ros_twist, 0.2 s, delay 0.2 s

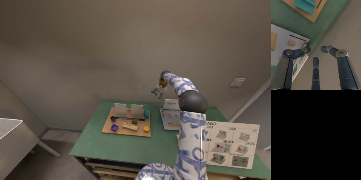R 695 5 1096, 30 2 -95, 95 5 30, 33, tips 0 -25 147, 21 12 146, -21 12 146. Base. Camera 28 159 1622, 81 8 -58, 10 -100 0

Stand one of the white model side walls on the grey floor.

twist: {linear: {x: -0.050, y: 0.273, z: 0.003}, angular: {x: -0.03, y: 0.08, z: -0.06}}
gripper: {position: 0.033}
thumb: {thumb_x: 0.000, thumb_y: 0.000, thumb_z: 0.000}
index: {index_x: 0.000, index_y: 0.000, index_z: 0.000}
middle: {middle_x: 0.000, middle_y: 0.000, middle_z: 0.000}
cmd_vel: {linear: {x: 0.000, y: 0.000}, angular: {z: 0.00}}
